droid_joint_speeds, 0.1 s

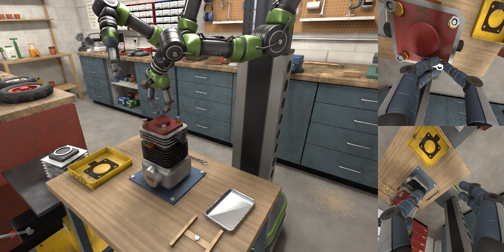R joints 22 15 107 41 -106 121, 535 -335 384, 0 0 -100, -59 -81 0, 70, tips 0 -45 145, 12 43 147, -12 43 146. L joints -35 21 77 30 -72 129, 510 -139 257, 0 1 -100, 12 -99 -1, 2, tips 0 11 146, 12 -10 146, -12 -7 146. Torso joints 830. Base. Camera 1027 395 549, -70 -56 -44, -61 79 -4

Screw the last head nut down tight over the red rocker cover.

[0.00, 0.00, 0.01, 0.00, 0.00, 0.00, 0.44, 0.000, 0.000, 0.000, 0.000, 0.000, 0.000, 0.000, 0.000, 0.000, 0.04, 0.46, -0.71, 0.25, -1.14, -1.71, 1.00, 0.000, 0.000, 0.000, 0.000, 0.000, 0.000, 0.000, 0.013, -0.008, 0.000, 0.000, 0.000, 0.00]
